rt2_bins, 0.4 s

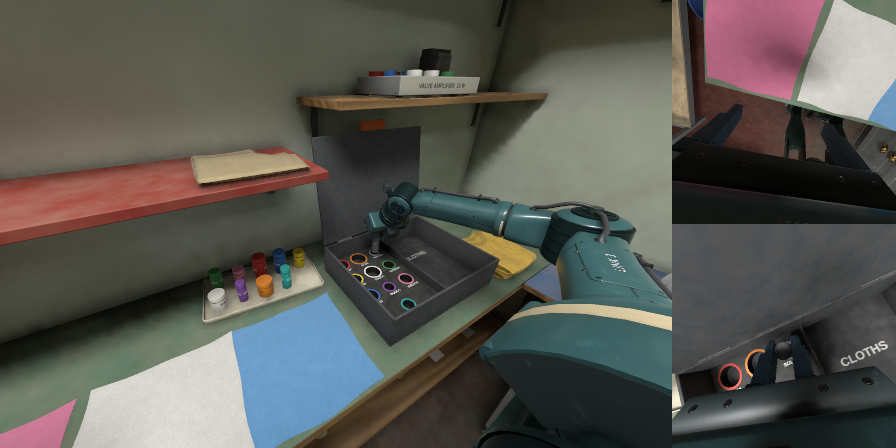R 564 -494 94, 55 -15 -82, -26 -97 0, 20. L 330 269 210, 0 0 -100, 0 -100 0, 110. Base. Head -33 30. Camera 105 -49 496, 73 -47 -50, -55 -84 0

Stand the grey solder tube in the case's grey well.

0 131 127 116 128 128 128 217 128 128 128 128 128 128 0 128 128 128 128 128
